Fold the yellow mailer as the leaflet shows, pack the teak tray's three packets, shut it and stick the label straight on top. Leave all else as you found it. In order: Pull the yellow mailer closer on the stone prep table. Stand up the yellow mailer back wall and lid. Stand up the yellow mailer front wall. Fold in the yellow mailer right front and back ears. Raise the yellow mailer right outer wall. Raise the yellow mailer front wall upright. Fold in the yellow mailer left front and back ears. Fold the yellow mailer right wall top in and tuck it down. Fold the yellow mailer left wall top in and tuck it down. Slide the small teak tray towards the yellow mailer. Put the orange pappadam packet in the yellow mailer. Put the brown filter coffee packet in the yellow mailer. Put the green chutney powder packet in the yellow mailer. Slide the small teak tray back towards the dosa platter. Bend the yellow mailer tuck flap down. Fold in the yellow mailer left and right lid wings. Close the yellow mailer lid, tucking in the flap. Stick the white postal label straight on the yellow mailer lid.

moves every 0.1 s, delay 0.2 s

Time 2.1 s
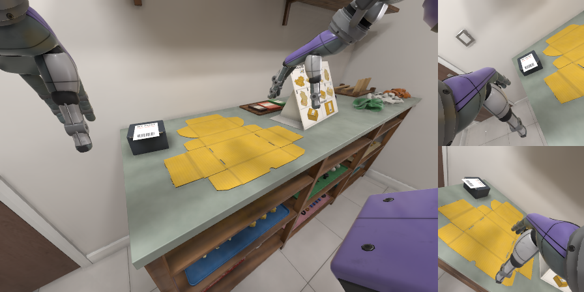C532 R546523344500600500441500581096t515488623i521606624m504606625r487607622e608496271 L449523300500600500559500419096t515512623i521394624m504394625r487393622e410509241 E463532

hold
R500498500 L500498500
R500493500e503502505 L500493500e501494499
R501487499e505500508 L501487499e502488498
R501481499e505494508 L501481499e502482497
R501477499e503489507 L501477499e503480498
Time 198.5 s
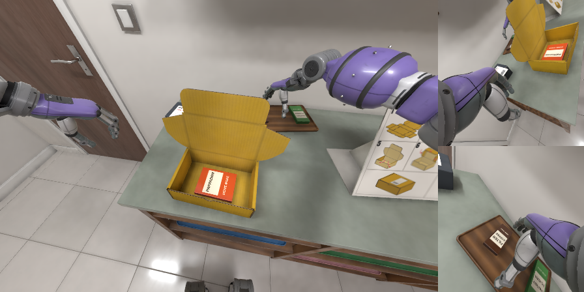C550 R553592382500600499468501595096t515480618i521614619m504615620r488615617e586535293 L420573318500600500423500436039t515480624i521426625m504426625r487425622e374532236 E500550

R489505510t500498499i500501499m500501500
Rt500501500i500501500m500500501
Rt500488497i500508497m500503500
R499503501500501500500t500493498i500505498
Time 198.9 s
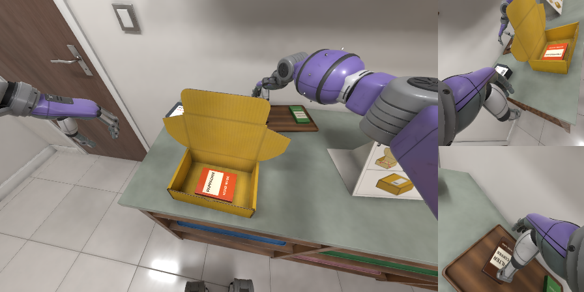C550 R545595390500600500474500597096t515488621i521607622m504613621r488614617e576536298 L420573318500600500423500436039t515480624i521426625m504426625r487425622e374532236 E500550

R498515501500506500500t500494498i500503499m500501500
R497527501500510500500i500501500
R497529500500508500500
R499524500
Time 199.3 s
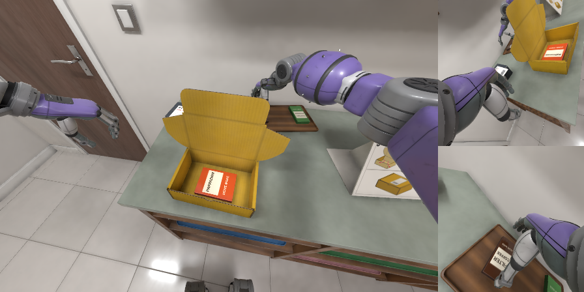C550 R545599391500600500480500598096t515481619i521613620m504614621r488614617e575539298 L420573318500600500423500436039t515480624i521426625m504426625r487425622e374532236 E500550

R500517500
R500512500
R500508500
R500507500
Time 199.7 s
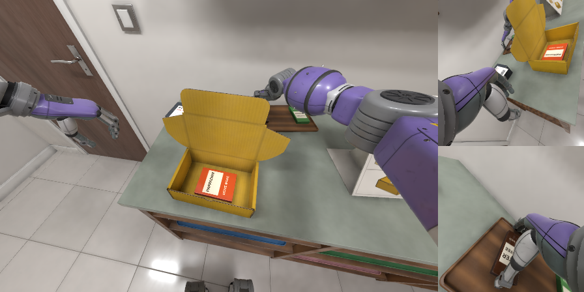C550 R544608391500600500484500599096t515481619i521613620m504614621r488614617e572543298 L420573318500600500423500436039t515480624i521426625m504426625r487425622e374532236 E500550

hold
hold
R500500500
Rt500504503i500494503m500494503r500494503
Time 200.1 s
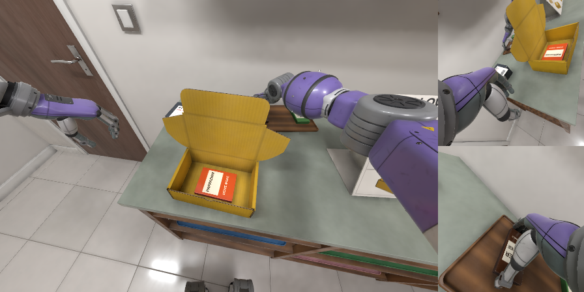C550 R544610391500600500484500599096t515481619i521613620m504614621r488614617e572544298 L420573318500600500423500436039t515480624i521426625m504426625r487425622e374532236 E500550

Rt500510505i500489505m500489504r500489504
Rt500511505i500490505m500489504r500489504
Rt500506502i500498501m500499500r500497502
Rt500516503i500493501m500500499
Rt500527504i500486503m500498499r500498501
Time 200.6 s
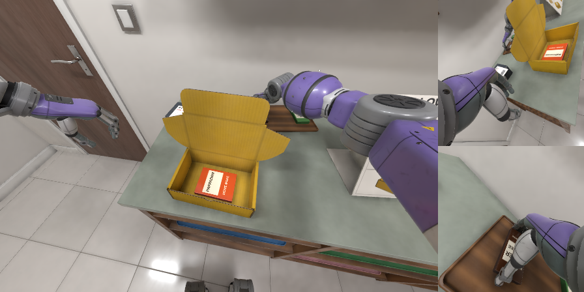C550 R544609391500600500484500599096t515483621i521608623m504606625r488606621e572544298 L420573318500600500423500436039t515480624i521426625m504426625r487425622e374532236 E500550

Rm500495501r500496501
Rt500524503i500483504m500490502
Rt499522503i499482505
hold
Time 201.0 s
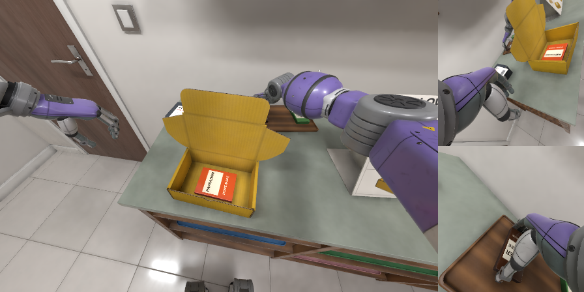C550 R544610391500600500484500599096t516488623i521609622m504608623r487608621e572544298 L420573318500600500423500436039t515480624i521426625m504426625r487425622e374532236 E500550

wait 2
R500491500
R502480499
R512471493e525480494
R523470483
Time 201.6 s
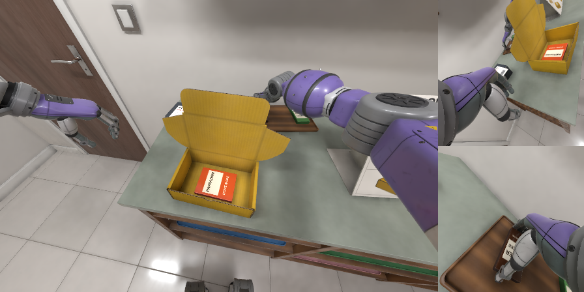C550 R544606390500600500484500599096t516488623i520609622m504608624r487608621e573542298 L420573318500600500423500436039t515480624i521426625m504426625r487425622e374532236 E500550

R534468475500499500500t497522503i500482505r501495501
R537471470500497500500
R535473463500493500500
R529476457499488501500
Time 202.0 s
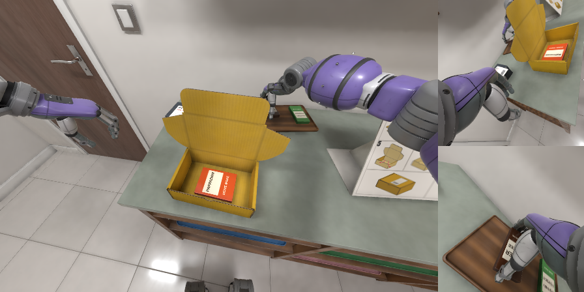C550 R556594382501600501483499599096t516488623i521609622m504608624r487608621e591534290 L420573318500600500423500436039t515480624i521426625m504426625r487425622e374532236 E500550

R522481453499484501500e542490461
R516486454499481500500
R513488454499480500500
R512488454499479500500
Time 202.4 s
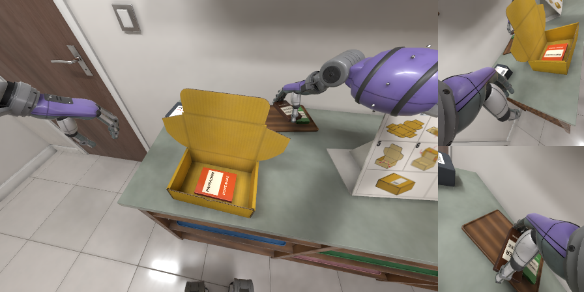C550 R565586364500600501463499593096t515487623i521609622m504608624r488608621e608530275 L420573318500600500423500436039t515480624i521426625m504426625r487425622e374532236 E500550

R512488455499479501500
R512488454499479501500
R512488455499480500500t497522503m501490502r501496501
R511488453499480500500
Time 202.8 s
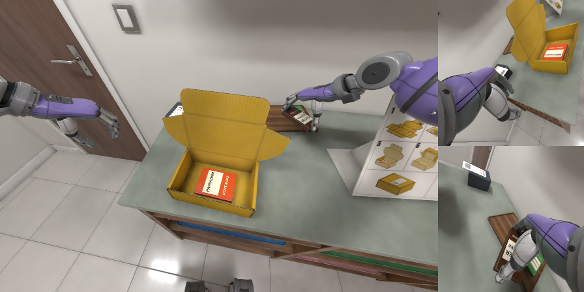C550 R570581345500600501438499579096t515487623i521609622m504608624r488608621e618530260 L420573318500600500423500436039t515480624i521426625m504426625r487425622e374532236 E500550

R509490450499479500500
R506493447499479500500
R500497445499481501500
R495500442499483501500
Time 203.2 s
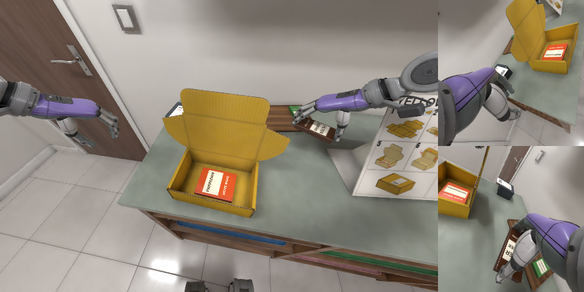C550 R574577326501600501419500559096t515488622i521609622m505608624r488608621e623529245 L420573318500600500423500436039t515480624i521426625m504426625r487425622e374532236 E500550

R490503442499485500500
R487504443499486500500
R482505445499486500500t498521503m500489502r500495501
R476505450499487501500e501501474
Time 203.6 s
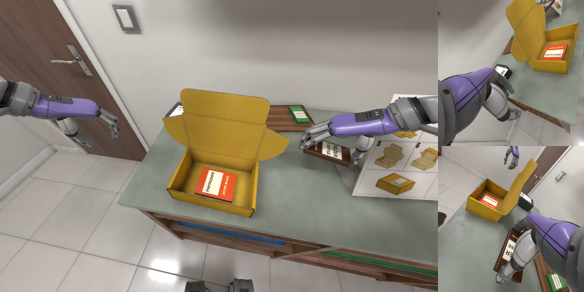C550 R571578303501600501408500540096t514487622i521609622m505608624r488608621e626528229 L420573318500600500423500436039t515480624i521426625m504426625r487425622e374532236 E500550

R463505467499491501500
R451505486499494500500
R444503500
R442504507499498501500e494502557
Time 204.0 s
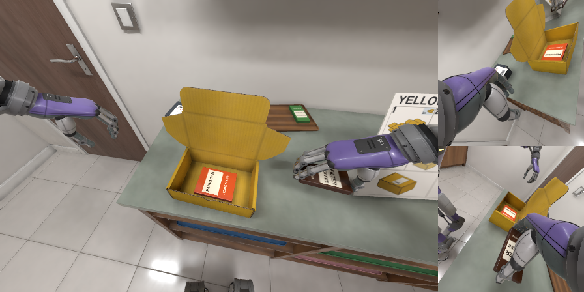C550 R557579288501600501404500527096t514487622i521609623m504608624r488608621e626528227 L420572318500600500423500436039t515480624i521426625m504426625r487425622e374532236 E500550

R442503509500499501500t499521503r500496501e487501562
R443502510e480499565
R443503509500499501500
R443502510
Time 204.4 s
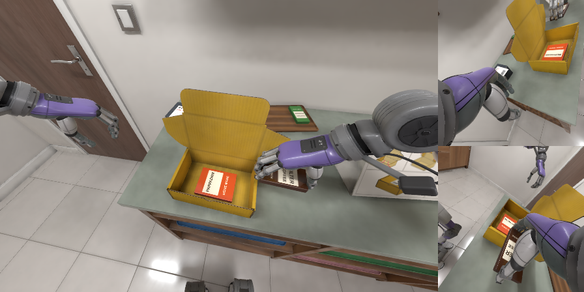C550 R533581292501600500403501525096t515487622i521609623m504608624r488608621e621530252 L420573318500600500423500436039t515480624i521426625m504426625r487425622e374532236 E500550

R443503510501499501500
R442504511e457503557
R446510515e456505549
R454515518e458508539
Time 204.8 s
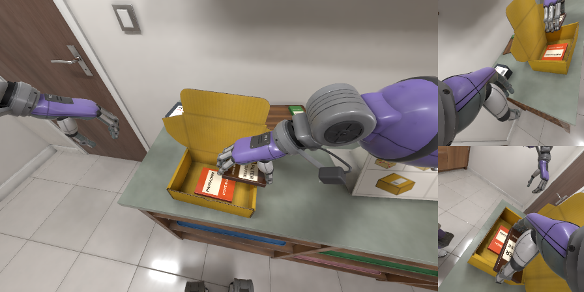C550 R510583296500600500403500524096t515487622i521609623m504608624r488608621e606531277 L420573318500600500423500436039t515480624i521426625m504426625r487425622e374532236 E500550

R471513514500499500500t499520503i499482505
hold
hold
hold
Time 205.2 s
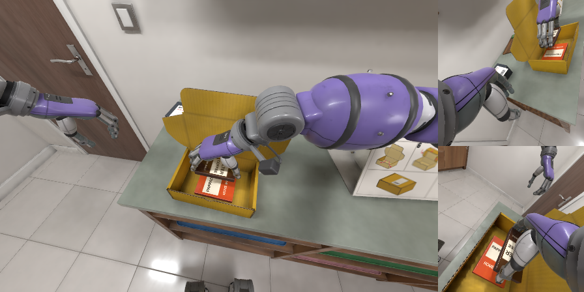C550 R497586300501600500403501523096t515487622i521609623m504608624r488608621e595533288 L420573318500600500423500436039t515480624i521426625m504426625r487425622e374532236 E500550

hold
hold
R501515501
R501529500
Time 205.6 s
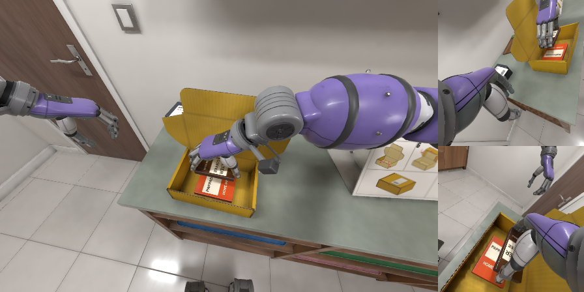C550 R497586301500600500403500523096t515487622i521609623m504608624r488608621e595533287 L420573318500600500423500436039t515480624i521426625m504426625r487425622e374532236 E500550

R501536500
R500532500
R500524500
R500516500
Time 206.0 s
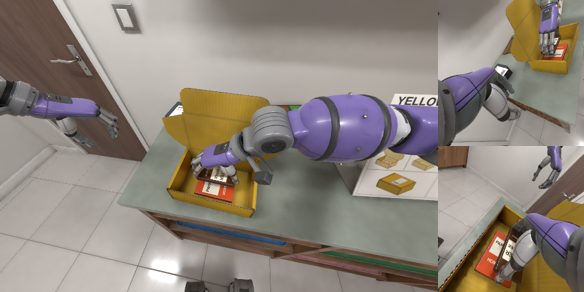C550 R497599301500600500403500523096t515487622i521609623m504608624r488608621e594541287 L420573318500600500423500436039t515480624i521426625m504426625r487425622e374532236 E500550

R500511500t499519503m500489502
R500508500t499514503i500486504m500492502r500497501
Rt500505501i500495501m500497500r500499500
Rt499500500i500501500m500501500r500501500
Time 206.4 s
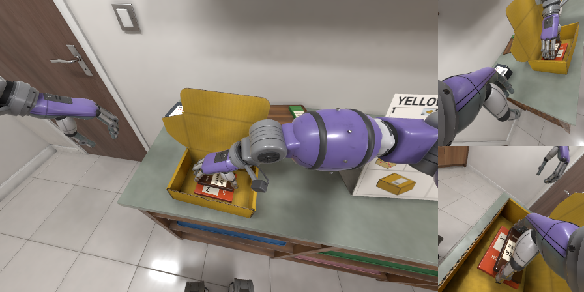C550 R497605301500600500403500523096t515487622i521609623m504608625r488608621e594544286 L420573318500600500423500436039t515480624i521426625m504426625r487425622e374532236 E500550

Rt500499500i500502499m500502499r500502499
Ri500502499m500502499r500502499
Rt500499500i500501499m500502498r500503498
Rt500496498i500510494m500506496r500506496
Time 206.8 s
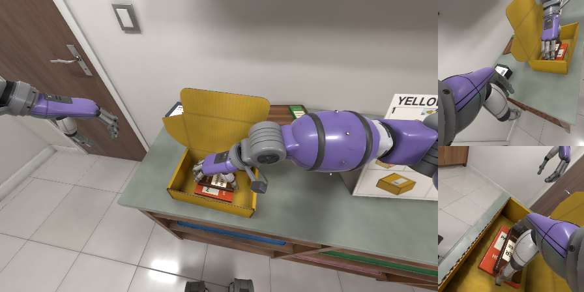C550 R497605301500600500403500523096t515484622i521610623m504610624r487610620e594544286 L420573318500600500423500436039t515480624i521426625m504426625r487425622e374532236 E500550

Rt500491495i500508494m500507496r500507495
Rt500494496i500510492m500504498r500504498
Rt500499498i500501497m500500501r500501500
Rt500503500i500498501m500498501r500498502
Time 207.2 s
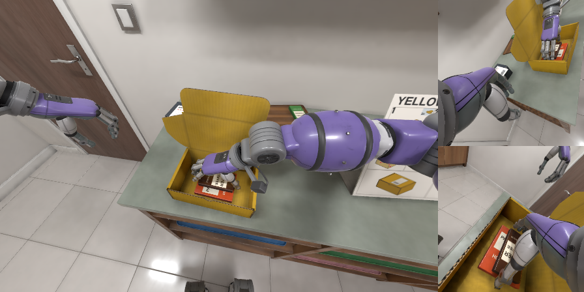C550 R497605301500600500403500523096t515477618i521617618m504616620r487616615e594544286 L420573318500600500423500436039t515480624i521426625m504426625r487425622e374532236 E500550

Rt500502501i500495504m500498501
Rt500501501
hold
hold
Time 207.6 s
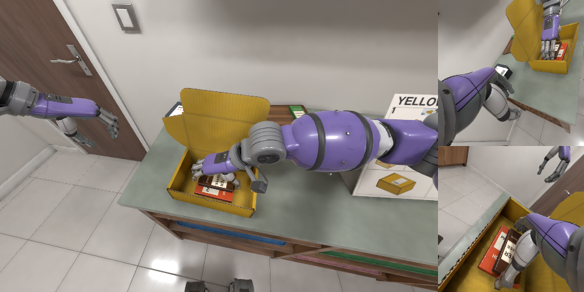C550 R497605301500600500403500523096t515479618i521614619m504614621r487615617e594544286 L420573318500600500423500436039t515480624i521426625m504426625r487425622e374532236 E500550

hold
R500491500
R500481500
R500469499e502480502
R500462498e502476502
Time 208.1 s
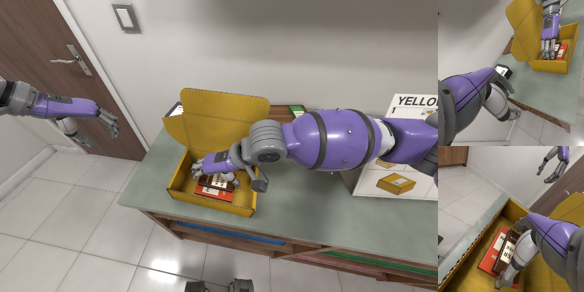C550 R497601301500600500403500523096t515480619i521613620m504614621r487615617e594542286 L420573318500600500423500436039t515480624i521426625m504426625r487425622e374532236 E500550

R500457498e502474502
R503459497e505477499
R522472494500501500500e521483484
R544487490
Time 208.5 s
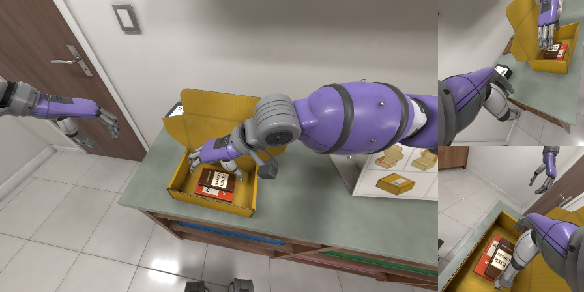C550 R498585300500600500403500523096t515480619i521613620m504614621r487615617e596533287 L420573318500600500423500436039t515480624i521426625m504426625r487425622e374532236 E500550

R558496488
R559498488
R558498489499501500500
R558498489
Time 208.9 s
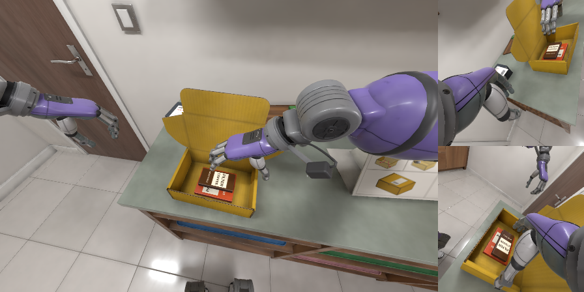C550 R518581296500600501403499524096t515480619i521613620m504614621r487615617e612531269 L420573318500600500423500436039t515480624i521426625m504426625r487425622e374532236 E500550

R558498488
R559498488500501499500
R559498489
R559498490499502499500t500501500i500499500m500499500r500499500
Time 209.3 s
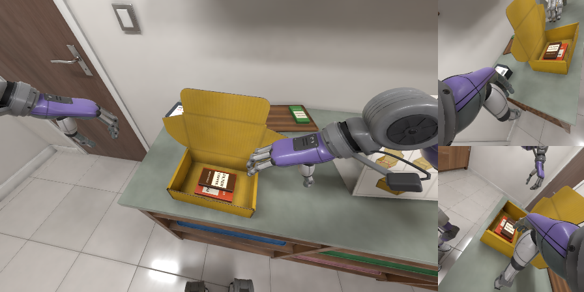C550 R541580291499600501403499525096t515480619i521613620m504614621r487615617e624530242 L420573318500600500423500436039t515480624i521426625m504426625r487425622e374532236 E500550

R556498499499504499500t500503501i500497501m500498500
R553498512499508499500t501500500i500498501m500498501r500498501
R540499530499514500500t500502501i501500500m500500501
R528499545500519500500t500509503i500497501m500498501r500498502
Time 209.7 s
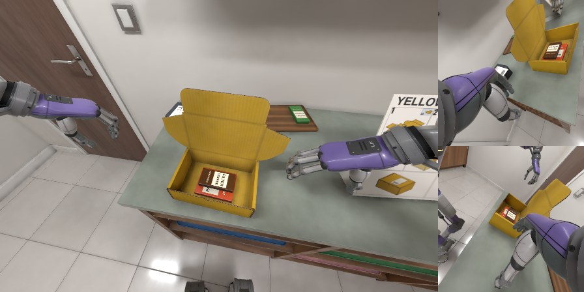C550 R564579290500600500405500531096t515482619i521611621m504612621r487613617e626528223 L420573318500600500423500436039t515480624i521426625m504426625r487425622e374532236 E500550

R516499553500520499500t500501501i500501500m500501500
R512499556500521499500t500506501i500497501m500498500r500498501
R509500551500520499500t500497500i500501500m500499501
R508503547500521499500t500499500m500499500r500498501
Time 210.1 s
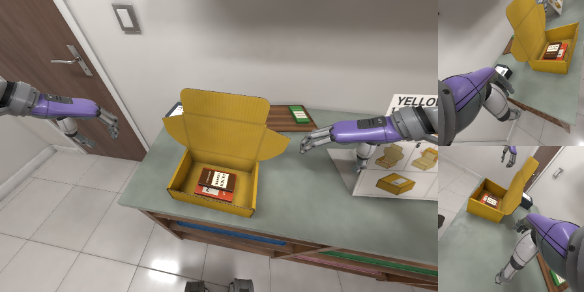C550 R573579310500600500417500555096t515486621i521611621m504612622r487611619e626529232 L420573318500600500423500436039t515480624i521426625m504426625r487425622e374532236 E500550

R506506542500521499500t500506502i500497502m500498501e496499528
R504509537499521499500t500501501i500497502m500498502
R502510534499521499500t500504501i500498500m500499500
R501513530499521499500t500498500i500499501m500499501r500499501
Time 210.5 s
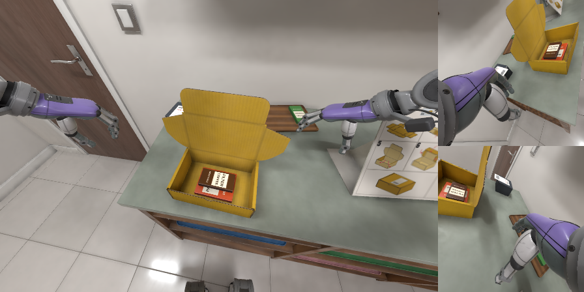C550 R576580327500600498436502577096t515489623i521608623m504610623r487609620e624529244 L420573318500600500423500436039t515480624i521426625m504426625r487425622e374532236 E500550

R500514529499520498500m500499501
R500515527498520498500i500500501
R499515526498520498500i500498501m500499501r500499500
R499515526498520499500m500498500r500499500
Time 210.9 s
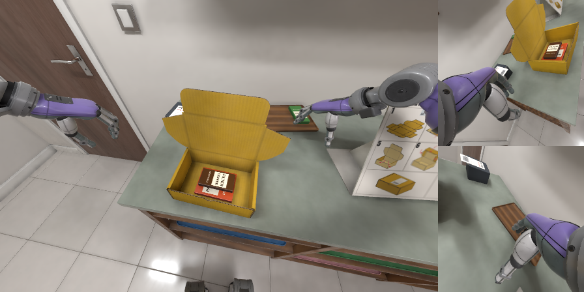C550 R576586339501600495461505592096t515487623i521608623m504609624r488609621e621530254 L420573318500600500423500436039t515480624i521426625m504426625r487425622e374532236 E500550

R499515526498521499500
R499515526498520499500t500501500i500499500m500499500r500499500
R499515527499521498500
R499514525499519498500m500500501e483502526
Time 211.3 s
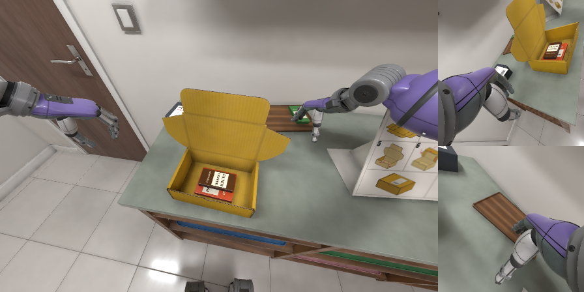C550 R576592349500600491488509599096t515487623i521606624m504607625r488607621e616532264 L420573318500600500423500436039t515480624i521426625m504426625r487425622e374532236 E500550

R499509515499512499500
hold
hold
hold
